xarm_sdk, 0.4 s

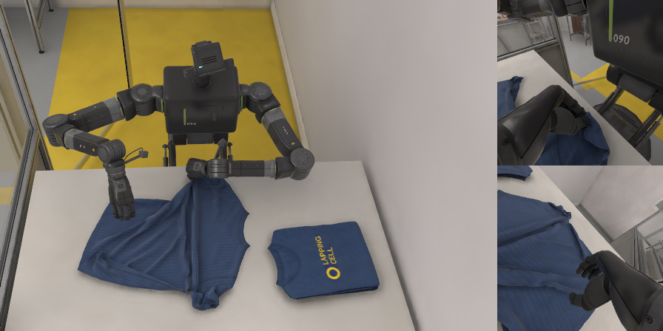R 493 -276 926, 0 0 -100, 97 24 0, 40, tips 15 19 125, 21 74 126, 4 74 125, -13 75 122, -28 77 110. L 248 -16 838, -46 17 -87, 35 94 0, 0, tips 15 -37 125, 21 -50 125, 2 -48 125, -12 -47 122, -28 -49 109. Base. Camera 1608 -96 2465, -64 13 -76, 11 99 8
right.set_servo_cartesian([493.0, -275.7, 926.1, 180.0, 0.0, 104.1])
right.set_gripper_position(354)
right.move_thumb(15.0, 19.2, 124.5)
right.move_index(21.0, 74.5, 125.6)
right.move_middle(4.0, 74.0, 125.3)
right.move_ring(-12.7, 74.9, 121.8)
right.move_little(-27.6, 77.2, 109.6)
left.set_servo_cartesian([248.1, -15.6, 837.9, 180.0, -29.3, 159.3])
left.set_gripper_position(0)
left.move_thumb(14.7, -37.3, 125.4)
left.move_index(21.1, -49.6, 125.4)
left.move_middle(2.0, -48.0, 125.0)
left.move_ring(-12.3, -46.7, 121.9)
left.move_little(-27.7, -49.1, 109.3)
base.move(0.0, 0.0, 0.0)

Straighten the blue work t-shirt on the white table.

right.set_servo_cartesian([493.0, -275.7, 926.3, 180.0, 0.0, 104.1])
right.set_gripper_position(357)
right.move_thumb(14.5, 19.6, 124.3)
right.move_index(20.9, 74.4, 125.8)
right.move_middle(4.0, 74.2, 125.4)
right.move_ring(-12.7, 74.7, 121.8)
right.move_little(-27.6, 76.7, 109.6)
left.set_servo_cartesian([256.7, 7.6, 838.5, 180.0, -29.4, 163.8])
left.move_thumb(19.6, -75.5, 106.1)
left.move_index(18.6, -28.6, 114.9)
left.move_middle(4.7, -39.4, 119.4)
left.move_ring(-12.4, -47.1, 122.1)
left.move_little(-27.8, -49.6, 109.2)
base.move(-6.9, -2.3, -4.2)
